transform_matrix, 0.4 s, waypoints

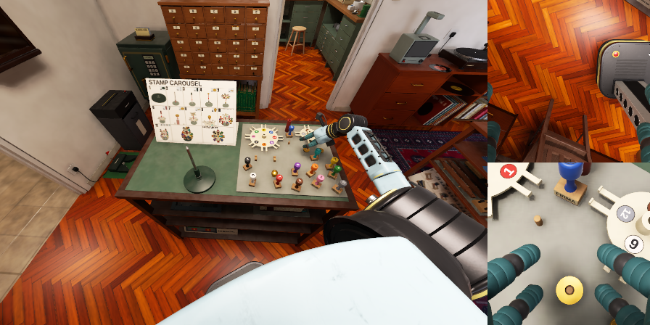R 483 -549 76, 57 7 -82, 12 -99 0, 42, tips 19 -29 131, 19 29 131, -19 30 131, -19 -30 131. L 292 449 399, 0 0 -100, 0 -100 0, 112, tips 19 66 131, 19 -66 131, -19 -66 131, -19 66 131. Base. Head -26 52. Camera 119 -33 622, 55 -27 -79, -44 -90 0
right matrix: 0.814 0.116 0.569 0.483 0.094 -0.993 0.069 -0.549 0.574 -0.003 -0.819 0.076; gripper: 0.042; thumb: 0.019 -0.029 0.131; index: 0.019 0.029 0.131; middle: -0.019 0.030 0.131; ring: -0.019 -0.030 0.131
left matrix: 1.000 -0.002 -0.005 0.292 -0.002 -1.000 0.003 0.449 -0.005 -0.003 -1.000 0.399; gripper: 0.112; thumb: 0.019 0.066 0.131; index: 0.019 -0.066 0.131; middle: -0.019 -0.066 0.131; ring: -0.019 0.066 0.131
base: 0.000 0.000 0.000
head: -0.451 0.916

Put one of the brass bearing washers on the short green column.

right matrix: 0.812 0.116 0.572 0.484 0.100 -0.993 0.059 -0.549 0.575 0.009 -0.818 0.033; gripper: 0.043; index: 0.019 0.030 0.131
left matrix: 1.000 -0.002 -0.005 0.292 -0.002 -1.000 0.002 0.449 -0.005 -0.002 -1.000 0.399
